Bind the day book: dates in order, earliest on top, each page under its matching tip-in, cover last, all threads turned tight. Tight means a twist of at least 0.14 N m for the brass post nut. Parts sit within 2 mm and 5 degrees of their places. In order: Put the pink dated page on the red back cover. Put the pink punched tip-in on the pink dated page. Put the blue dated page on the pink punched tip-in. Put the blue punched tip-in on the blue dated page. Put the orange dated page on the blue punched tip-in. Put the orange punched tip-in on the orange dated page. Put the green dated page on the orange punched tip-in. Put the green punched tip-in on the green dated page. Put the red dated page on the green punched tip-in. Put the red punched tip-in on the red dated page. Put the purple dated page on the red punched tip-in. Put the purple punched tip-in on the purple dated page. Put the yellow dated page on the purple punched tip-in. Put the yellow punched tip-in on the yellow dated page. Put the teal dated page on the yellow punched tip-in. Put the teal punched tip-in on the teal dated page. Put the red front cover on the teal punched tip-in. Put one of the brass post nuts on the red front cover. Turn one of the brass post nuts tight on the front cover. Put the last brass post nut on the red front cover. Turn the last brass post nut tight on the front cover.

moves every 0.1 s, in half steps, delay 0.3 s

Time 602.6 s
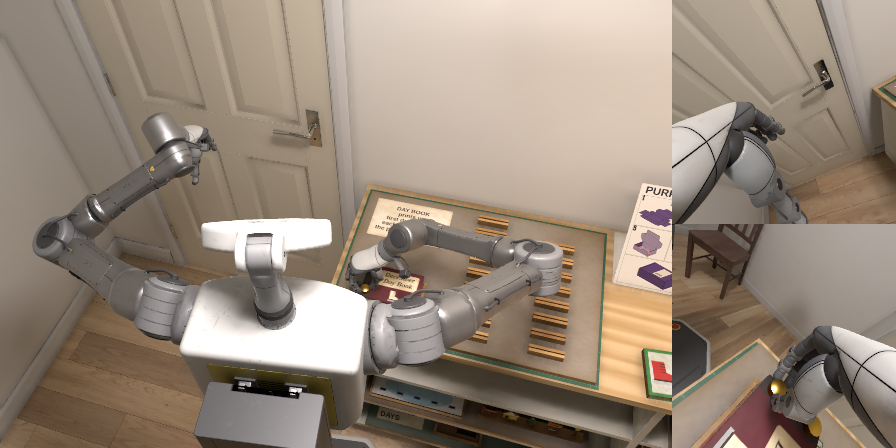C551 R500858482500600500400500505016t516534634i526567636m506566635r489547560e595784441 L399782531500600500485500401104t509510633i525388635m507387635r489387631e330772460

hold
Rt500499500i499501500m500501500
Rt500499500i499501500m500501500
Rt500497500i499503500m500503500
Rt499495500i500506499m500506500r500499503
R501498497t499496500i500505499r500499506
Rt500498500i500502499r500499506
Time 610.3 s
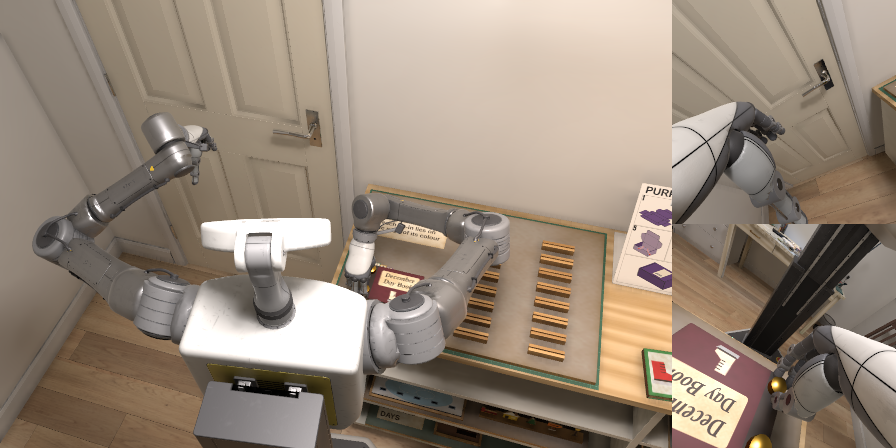C551 R500859482500600500465500406014t516536634i527569636m506564634r489543568e571784463 L399782531500600500485500401104t509510633i525388635m507387635r489387631e330772460

Rt504537481i495476490r500501497
Rt504536482r500501497
Rt502527489i495483494m501492496
Rt501509497i497494498m500498499r500499501
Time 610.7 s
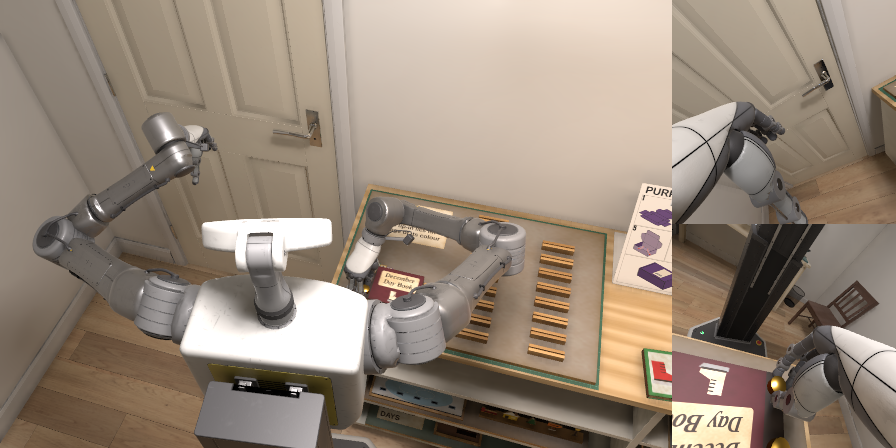C551 R500859483500600500435500424012t516537634i528569636m505562633r489543565e579786457 L400782531500600500485500401104t509510633i525388635m507387635r489387631e330771460

Rt500499500i499500500m500501500r500499502
Rt500499500m499502500
Ri500501500
Rt500500499m500502500
Rt500498499i500503499m500503500
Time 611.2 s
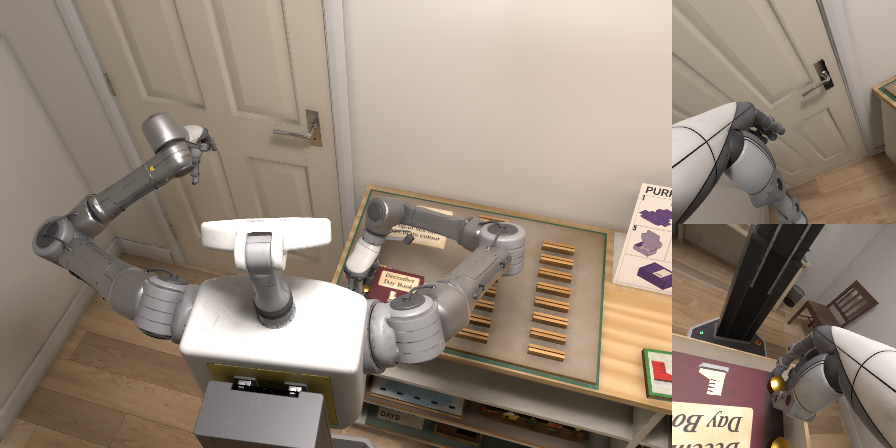C551 R500859483500600500435500424013t516536634i529570636m505561633r489544563e579786457 L399782531500600500485500401104t509510633i525388635m507387635r489387631e330771460

Rt499494500i499505500m501509501r500500502
Rt499492501i498505500m501512502r500500505
Rt499494501i498502500m502510502r500500505
Rt500498501i498500500m501503501r500500504
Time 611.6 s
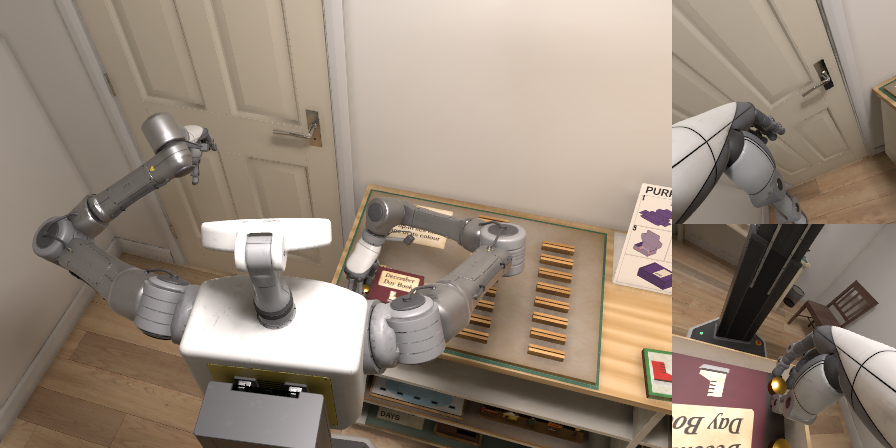C551 R500859483500600500435500424020t516533633i529572635m505565633r489543564e579786456 L399782531500600500485500401104t509510633i525388635m507387635r489387631e330771460

Rr500500503
hold
hold
R501488497t500499500m501501500
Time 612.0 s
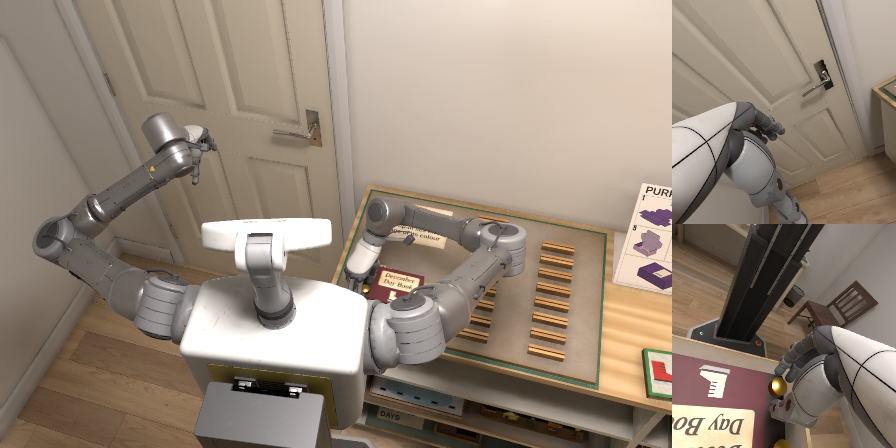C551 R500859482500600500435500424033t515526634i526575636m506575635r489543570e579786456 L399782531500600500485500401104t509510633i525388635m507387635r489387631e330771460

R503474497t499496500i500504500m501504500
R507450497t499493500i500507500m500508500
R517434493t498490499i500510499m500510500
R541434484t498490499i500510500m500510500
R568444475
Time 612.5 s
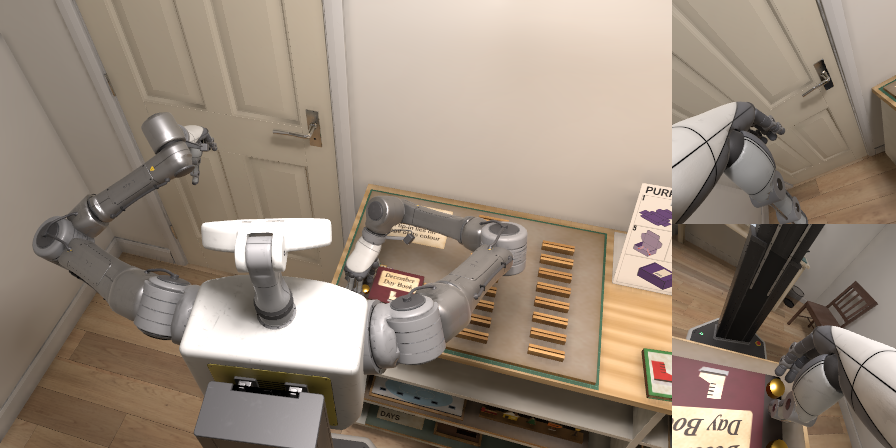C551 R500856482500600500435500424034t514526635i526576636m507576635r489543571e580785457 L399782531500600500485500401104t509510633i525388635m507387635r489387631e330771460

R584454472
R586458471
R579462472
R570466476499500498500
